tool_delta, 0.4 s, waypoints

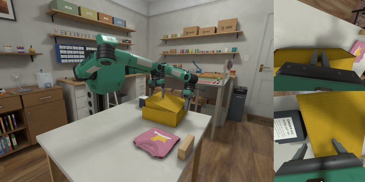R 148 271 918, 8 100 -6, 82 -10 -57, 86. L 331 330 810, -18 94 -30, -55 -35 -76, 12. Base. Camera 401, 0 25 97, 100 0 0

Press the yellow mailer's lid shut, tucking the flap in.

R500496509506500500502 L500500500 B500500500
